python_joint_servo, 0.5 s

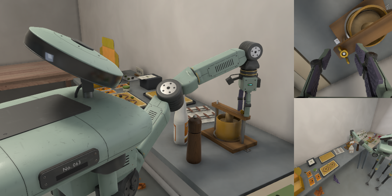R joints -13 124 97 43 61 110 -163, 824 -118 179, 0 0 -100, 77 64 0, 53. Torso joints 618. Base. Camera -223 -600 621, 66 67 -33, 70 -71 -3
arm.servo_j([-0.234, 2.162, 1.686, 0.747, 1.072, 1.918, -2.837])
arm.gripper.move(0.053)
torso.move(0.618)
base.move(0.000, 0.000, 0.000)

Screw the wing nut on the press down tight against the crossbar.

arm.servo_j([-0.236, 2.166, 1.699, 0.751, 1.061, 1.911, -3.009])
arm.gripper.move(0.007)
